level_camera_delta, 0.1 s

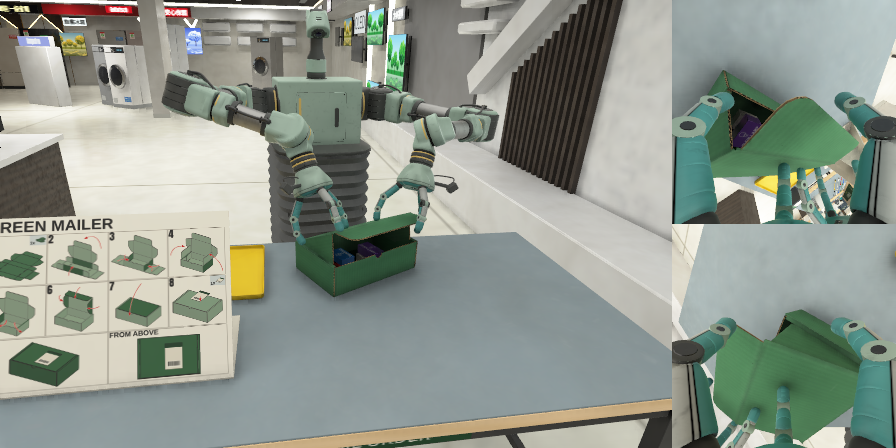R -13 398 912, 35 86 -36, -37 48 79, 119, tips 0 -67 147, 57 33 147, -60 34 147. L 178 407 980, -26 88 -40, 33 -31 -89, 124, tips 0 70 147, 60 -35 147, -61 -35 147. Base. Camera 553, 1 39 92, 100 -2 0

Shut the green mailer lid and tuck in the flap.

R502489524497499501524t500487499i512507499m483510497 L499507501499500499501t500501500i500500500m500500500 B500500500
